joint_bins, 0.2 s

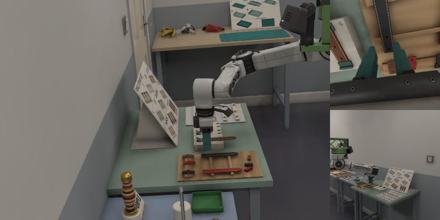R joints 17 75 -92 105 75 -92 75, 796 254 53, 0 0 -100, -22 98 0, 33. Torso joints 356. Base. Camera 489 1775 805, 27 -89 -36, -96 -26 -9

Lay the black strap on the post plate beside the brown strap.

126 126 126 125 125 130 128 90 128 128 128 128
